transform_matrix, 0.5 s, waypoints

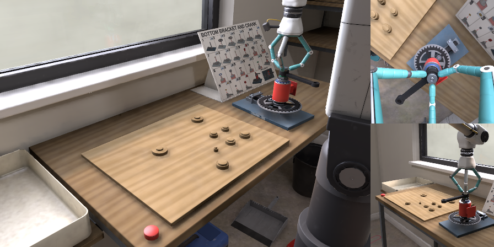R 280 -651 157, 0 0 -100, -3 -100 0, 31, tips 0 -22 168, 19 11 168, -19 11 167. Base. Camera 13 477 532, 46 -76 -46, -86 -52 0
matrix: 1.000 -0.029 0.000 0.280 -0.029 -1.000 0.002 -0.651 0.000 -0.002 -1.000 0.157; gripper: 0.031; thumb: 0.000 -0.022 0.168; index: 0.019 0.011 0.168; middle: -0.019 0.011 0.167
base: 0.000 0.000 0.000

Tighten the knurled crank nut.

matrix: 0.544 0.839 -0.002 0.281 0.839 -0.544 0.001 -0.650 0.000 -0.002 -1.000 0.157; gripper: 0.030; index: 0.019 0.010 0.167; middle: -0.018 0.011 0.168
base: 0.000 0.000 -0.001
